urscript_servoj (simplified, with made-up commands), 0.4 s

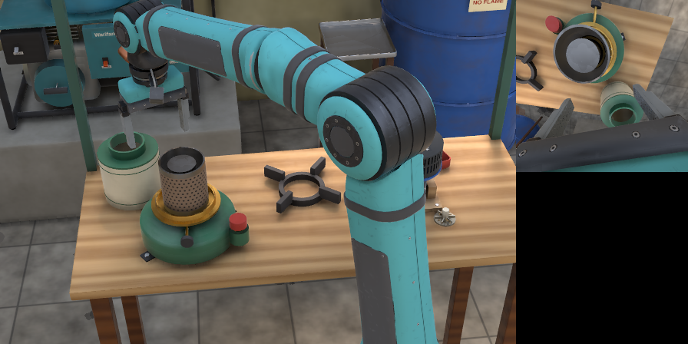R joints -13 5 97 0 78 12, 690 147 930, -1 0 -100, -2 100 0, 98. Camera -520 509 1799, 71 -34 -62, -45 -89 -4
servoj([-0.2280, 0.0915, 1.6912, 0.0025, 1.3624, 0.2103])
rq_move(28)

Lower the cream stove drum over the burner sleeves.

servoj([-0.2343, 0.2292, 1.5596, -0.0012, 1.3541, 0.5381])
